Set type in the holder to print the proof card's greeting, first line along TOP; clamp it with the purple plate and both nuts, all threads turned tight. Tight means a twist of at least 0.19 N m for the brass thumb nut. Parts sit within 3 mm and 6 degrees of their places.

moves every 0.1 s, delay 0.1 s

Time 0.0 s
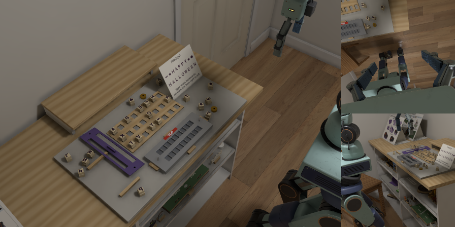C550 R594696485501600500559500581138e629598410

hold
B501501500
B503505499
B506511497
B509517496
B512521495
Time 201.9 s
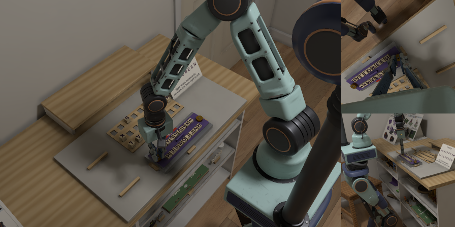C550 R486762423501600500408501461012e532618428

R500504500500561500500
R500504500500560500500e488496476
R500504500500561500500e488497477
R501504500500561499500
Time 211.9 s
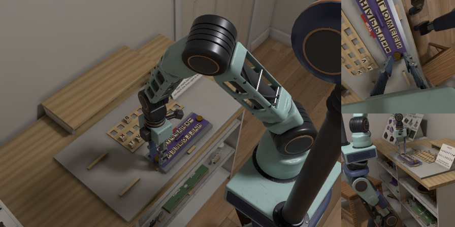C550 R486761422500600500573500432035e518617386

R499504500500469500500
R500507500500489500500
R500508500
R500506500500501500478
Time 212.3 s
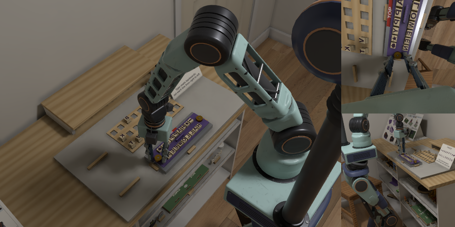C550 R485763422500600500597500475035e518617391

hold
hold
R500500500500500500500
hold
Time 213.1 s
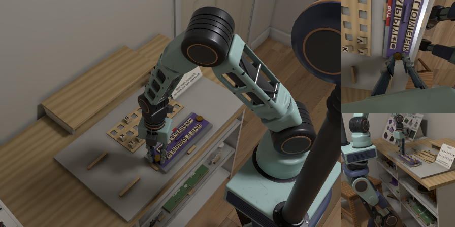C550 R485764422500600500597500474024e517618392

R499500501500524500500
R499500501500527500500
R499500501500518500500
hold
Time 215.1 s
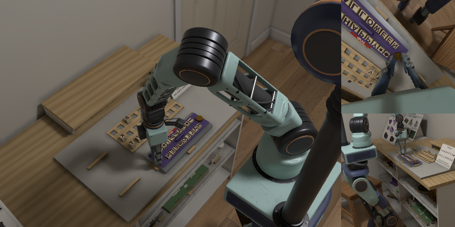C550 R484764422500600500531500405023e513622381

hold
hold
hold
R501499500
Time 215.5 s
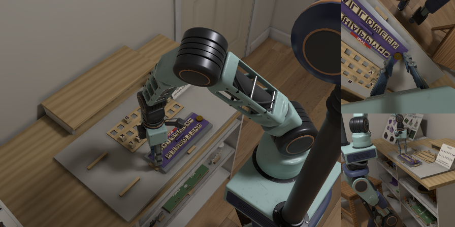C550 R484764423500600500531500405033e513622381

R500494500
R502489502500498500500
R512487514500491500503
R524488527500483500500
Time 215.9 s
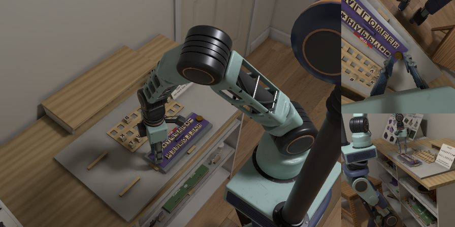C550 R485761423500600500534500406033e515620381

R532493539500477500500
R538498544500473500500
R539500545500472500500
R540500547501471500500
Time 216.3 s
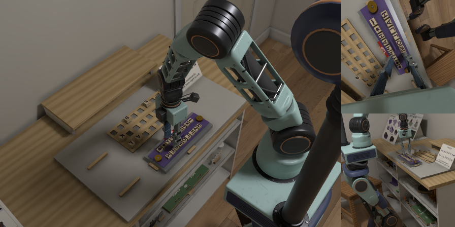C550 R500758440500600499565499424036e521615395

R539500546501471499500
R538500544501472499500
R534501539501475500500
R528503532500480500500
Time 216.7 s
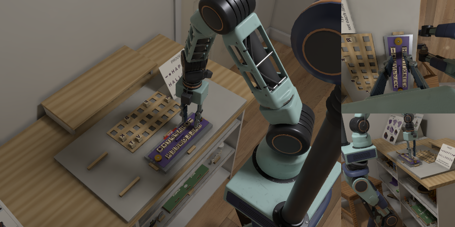C550 R517758460500600500590500457036e528614413

R519504521500487499500
R510505512501492499500
R503505505
R501505501
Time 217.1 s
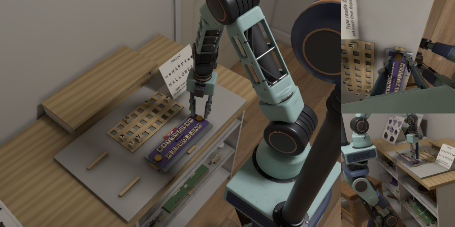C550 R524760468500600500597500474036e532615422

R500506500
R500507500
R500507500
R500505500500500500478
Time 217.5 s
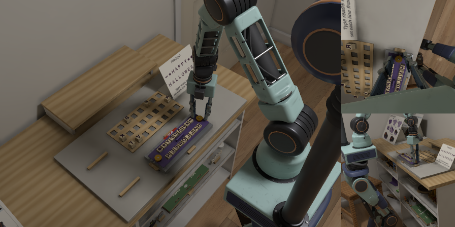C550 R524763468500600500597500474036e531617424

hold
hold
hold
hold
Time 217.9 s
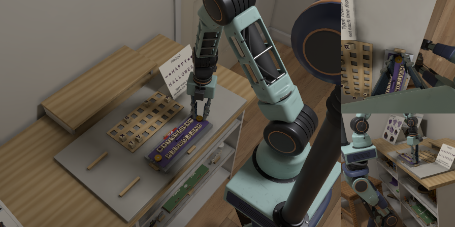C550 R524764468500600500597500474025e531617425

hold
R500500500500501500500
R500500500500509500500
R501500500500518500500
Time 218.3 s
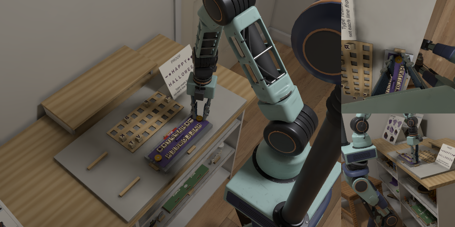C550 R524764468500600500596500473024e531617425

R501500500500525500500
R501500499500527500500
R500500499500517500500
R499500500500506500500
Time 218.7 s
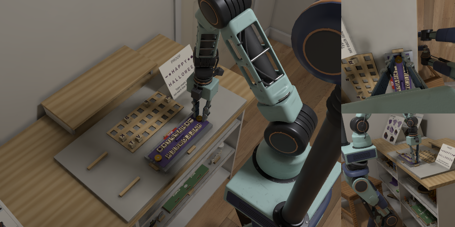C550 R525764468501600500581500442024e528618424

hold
hold
R500500499500517500500e493503495
R500501498500532501500
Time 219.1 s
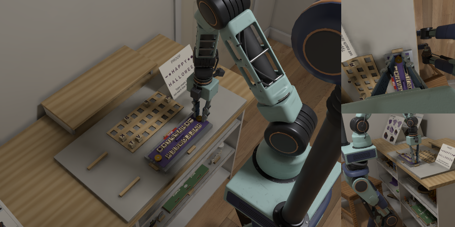C550 R525764468501600500578500437023e528618423

R500501498500524501500
hold
hold
R499501499499502500510
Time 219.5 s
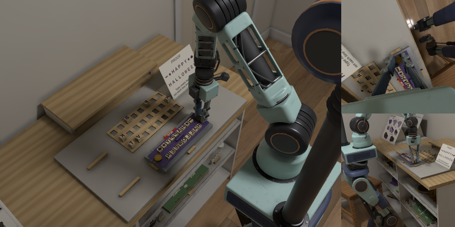C550 R525764467500600500559500419023e525619421

hold
hold
hold
R500499500
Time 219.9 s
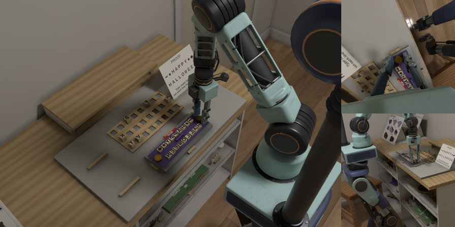C550 R525764467500600499557500418033e525619421

R500494500
R498489498500499500500
R488487486500494500500
R477488473500488500503
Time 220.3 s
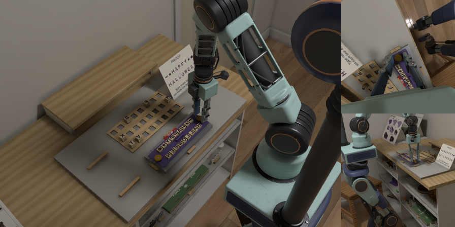C550 R524761466500600500559500419033e526618419

R467493461500483500500
R463498456500481500500
R461500454500480500500
R461500453500480500500
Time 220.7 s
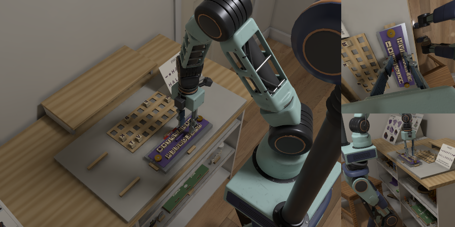C550 R509758449500600500577500437036e526614407

R461500453500480500500
R462500455499481500500
R466501460499483500500e492504477
R473502468499486501500e492504482
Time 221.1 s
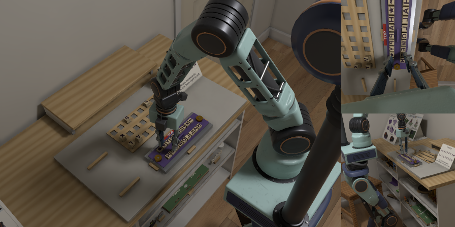C550 R492758429501600500593499462036e523614395

R482504479499491501500e494504491
R489505488499495501500
R496505496
R499504499
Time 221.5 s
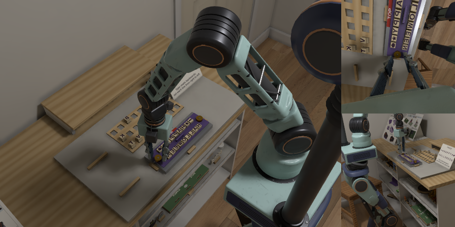C550 R485760421500600500597500474036e520616389

R500506500500500500500
R500508500
R500507501
R500505501500500500478
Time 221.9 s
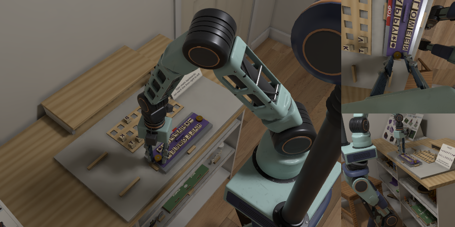C550 R485763421500600500597499474036e518617390

hold
hold
hold
hold
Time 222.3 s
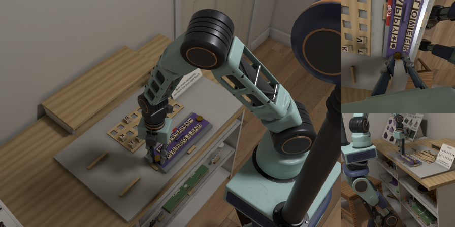C550 R485764421501600500597499474024e517618390

hold
R500500500500502500500
R500500500500509500500
R499500500500517500500
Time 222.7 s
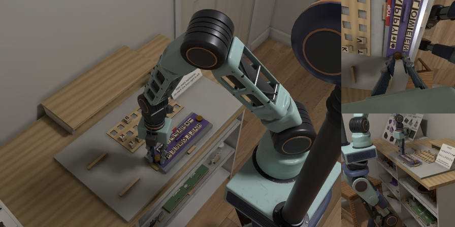C550 R485764421501600500596499472024e517618390

R499500500500524500500
R499499500500526500500
R500499500500518500500
hold
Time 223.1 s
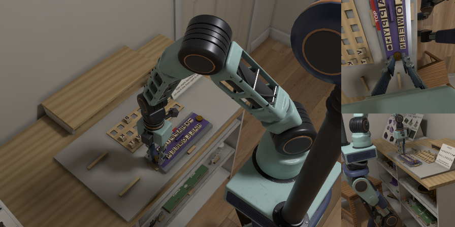C550 R485764421500600499582499443023e516619387

hold
R500500502500519500500
R500500503500534500500
R500500503501526500500
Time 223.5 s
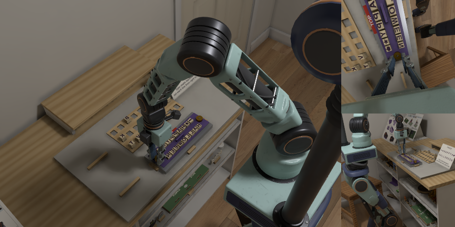C550 R484764422500600499570500429023e515620386

R501500502501511499500
hold
hold
R502500503500519500500
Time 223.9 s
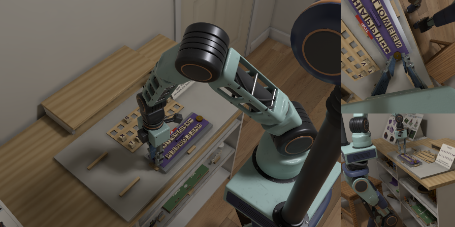C550 R484764422500600500559500419023e514621384

R502500503500532500500
R502500503501524499500
R504500502501510499500
hold
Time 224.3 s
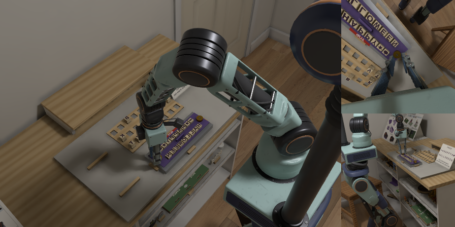C550 R483764422500600500533500406024e513622381

R505500502500502499500
hold
hold
R505500502500500499510
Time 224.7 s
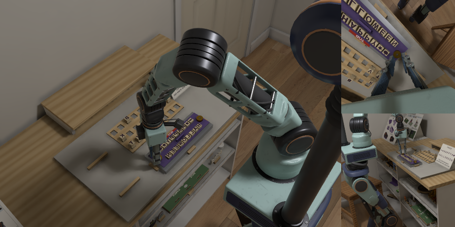C550 R483764422499600500531500405024e513622381

R505500502500500499508
hold
hold
R505499502
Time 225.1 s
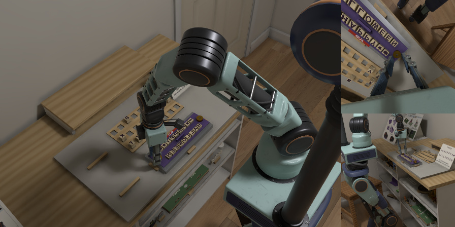C550 R483764422499600499531500405031e513622381

R505494502
R506486503
R504472502
R506461505501501499540
